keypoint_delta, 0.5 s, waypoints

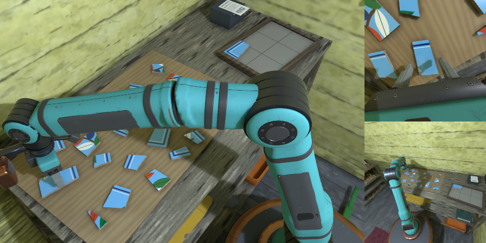R -352 803 499, 0 100 0, 52 0 -86, 67. Camera 856, 0 76 65, 100 0 0

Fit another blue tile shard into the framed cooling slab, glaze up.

R502528503
